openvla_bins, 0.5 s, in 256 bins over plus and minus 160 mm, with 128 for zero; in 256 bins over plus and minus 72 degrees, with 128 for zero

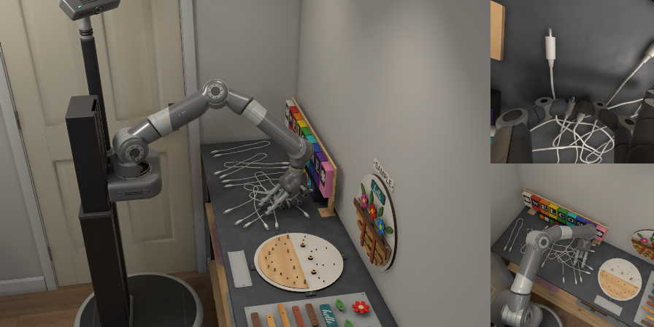R 181 176 2249, -12 83 55, -89 16 -43, 14, tips 0 -20 158, 30 125 157, 0 18 160, -30 122 160. Base. Camera 2144, -1 -86 -50

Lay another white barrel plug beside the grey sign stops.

128 128 128 128 128 128 9 128 128 127 128 128 128 128 125 128 128 128 128 128 128 128
